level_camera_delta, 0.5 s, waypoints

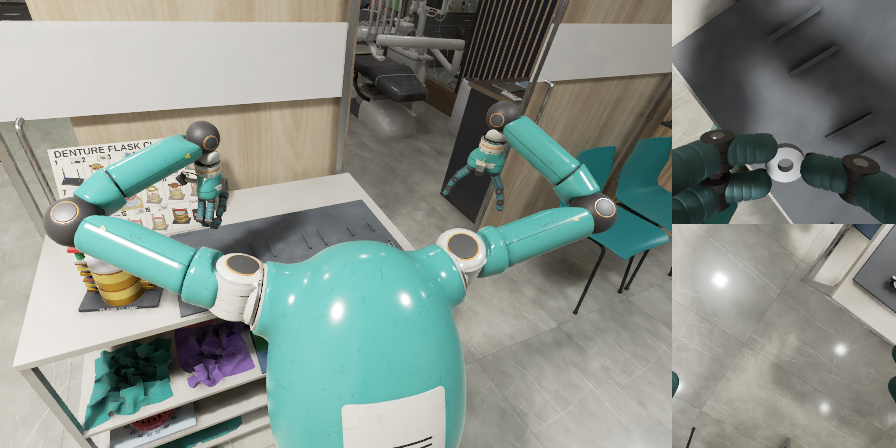R 427 548 870, 0 100 0, -88 0 48, 126, tips 0 -75 146, 12 74 147, -12 74 147. L -265 608 769, 1 100 1, 18 -1 98, 14, tips 0 18 130, 12 -12 130, -12 -14 131. Base. Camera 810, 5 61 79, 100 -8 0

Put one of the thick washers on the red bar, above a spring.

R500500500500500500500 L321472420499463501486t500497499i500502499m500502499 B500500500
